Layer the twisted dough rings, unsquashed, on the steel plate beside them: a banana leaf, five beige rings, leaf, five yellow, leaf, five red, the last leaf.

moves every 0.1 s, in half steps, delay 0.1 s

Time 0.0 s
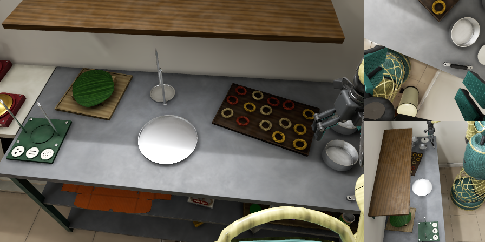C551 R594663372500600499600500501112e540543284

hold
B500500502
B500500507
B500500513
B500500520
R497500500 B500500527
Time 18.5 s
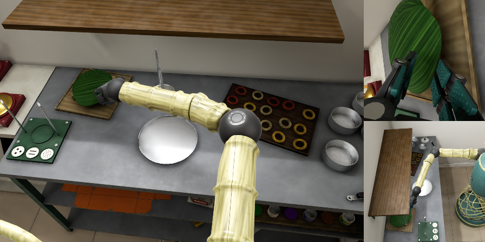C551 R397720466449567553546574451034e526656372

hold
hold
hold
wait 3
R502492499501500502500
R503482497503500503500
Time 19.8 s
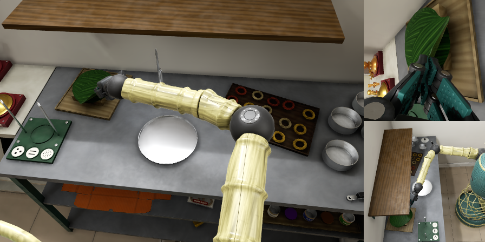C551 R400705463446561558542579456002e533650369

R520408478511498509500e547472481
R525420477508498509500
R530434477506500508500
R543458474
R561476470499500498500
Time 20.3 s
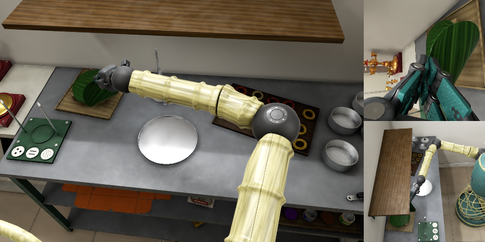C551 R407684457441551562536586463002e545643364

R577488464495500497500
R587492458493500495500
R593492456495500494500e582484452
R595492457495498494500
R595496457493498495500
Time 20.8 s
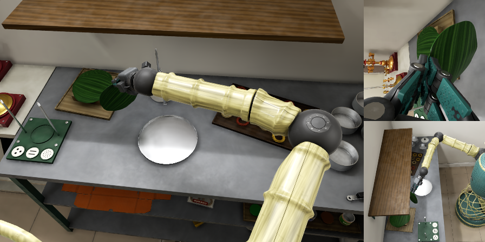C551 R430680446443555561539583460002e565637354

R592498457493500495500
R586510459493500495500e570500446
R574522467495500494500e559512455
R553534476496500495500e540512469
R532536486e524512482
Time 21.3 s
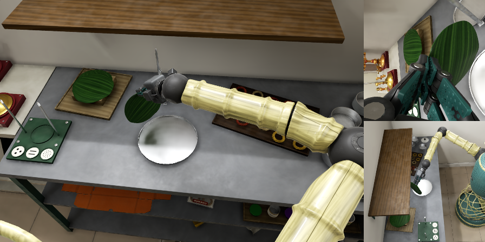C551 R452683435445560558542580457002e584636340

R515528493497500497500e512512493
R503516497e503508500
Re497500503
hold
hold
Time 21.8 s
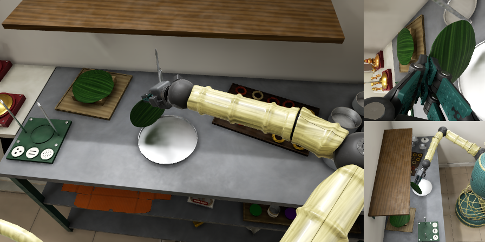C551 R455688434446562557543578455002e587638337

R500500500
hold
hold
hold
hold
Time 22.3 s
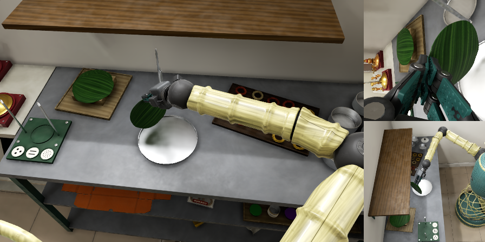C551 R455688434446562557543578455002e587638337

hold
hold
hold
hold
hold
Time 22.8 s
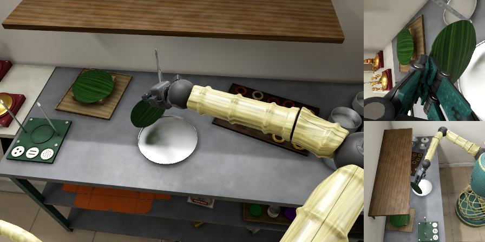C551 R455688434446562557543578455002e587638337

hold
hold
hold
hold
hold
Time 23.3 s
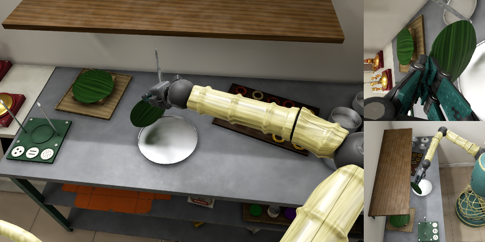C551 R455688434446562557543578455002e587638337

hold
hold
R502502496
R506504492
R516514484
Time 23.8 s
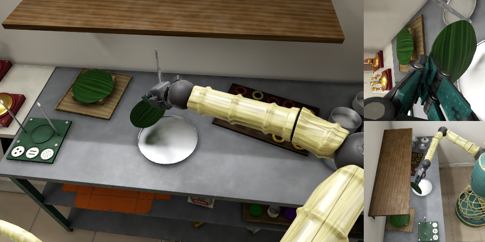C551 R455688434446562557543578455002e587638337

R525526474497500500500
R537544463496500498500
R544558456495500497500
R548568452496500495500e544536463
R550570448496500495500
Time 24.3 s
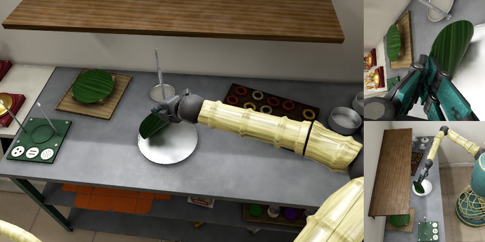C551 R464699425447564556544577453002e595642331

R550574448493500495500
R550574448493498495500
R547572450495498494500
R542568454495500494500
R536560462
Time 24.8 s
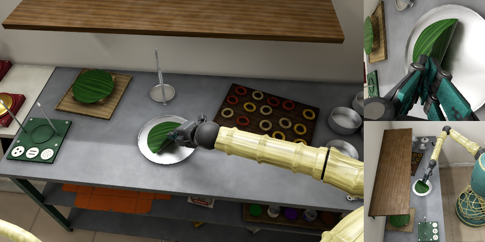C551 R478719410450569552548573451002e606651320

R528552468495500497500
R520540478
R514528486497500497500
R506518492
R502510496499500498512
